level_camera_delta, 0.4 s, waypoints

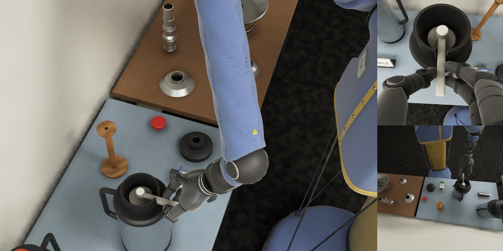R -49 1229 663, -51 84 18, 33 0 94, 10, tips 0 -15 176, 15 17 178, -15 17 178. Base. Camera 1500, 0 80 60, 100 0 0

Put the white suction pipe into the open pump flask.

R500501500500500500507t500496501i500504500m500504501 B500500500
